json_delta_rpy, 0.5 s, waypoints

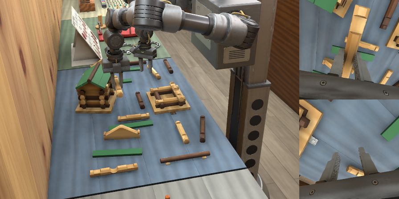R 366 -195 92, 0 1 -100, 77 -64 0, 40. L 541 99 171, 1 0 -100, -100 -2 -1, 21. Base. Camera 634 1430 838, -15 -86 -49, -98 19 -4

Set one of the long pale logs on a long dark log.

{"right": {"position": {"x": 47.5, "y": -204.5, "z": -4.8}, "rotation": {"roll": -0.3, "pitch": 0.0, "yaw": -36.0}}, "left": {"position": {"x": -163.8, "y": -79.9, "z": -63.8}, "rotation": {"roll": -0.2, "pitch": 0.6, "yaw": -0.6}, "grip": 0.00}}
